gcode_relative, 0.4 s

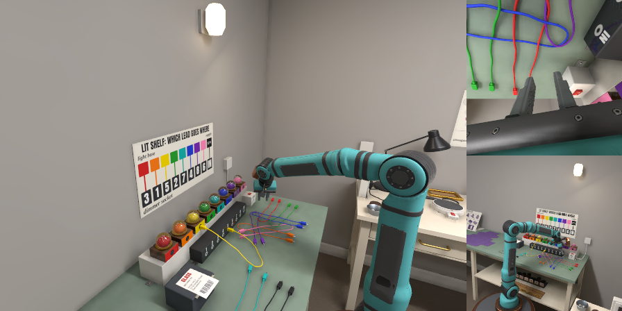R 659 -141 95, 29 -32 -90, 76 65 1, 30. Camera 6 828 681, 64 -71 -29, -74 -67 1

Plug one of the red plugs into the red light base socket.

G91 G1 X2.4 Y-103.5 Z-14.2 A-0.5 B0.1 C-13.7 S29.9
